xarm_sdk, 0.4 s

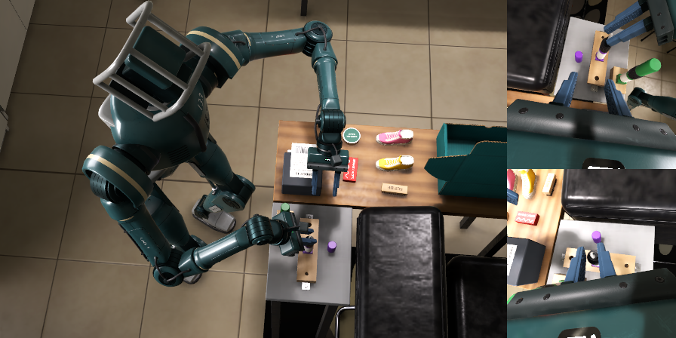R 511 -13 941, 47 49 -74, 73 -69 1, 20. L 481 113 982, 29 -58 -76, -89 -45 -1, 46. Base. Camera 727 -550 2691, -24 33 -91, 84 54 -3
right.set_servo_cartesian([511.2, -12.7, 940.7, 179.1, -42.7, 47.2])
right.set_gripper_position(155)
left.set_servo_cartesian([481.0, 112.7, 981.7, -179.5, -40.4, -63.7])
left.set_gripper_position(356)
base.move(0.0, 0.0, 0.0)

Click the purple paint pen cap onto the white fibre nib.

right.set_servo_cartesian([495.5, -33.3, 949.3, 179.0, -42.5, 47.2])
right.set_gripper_position(169)
left.set_servo_cartesian([528.7, 68.0, 920.5, -179.2, -42.4, -63.5])
base.move(-0.2, 0.0, 0.0)
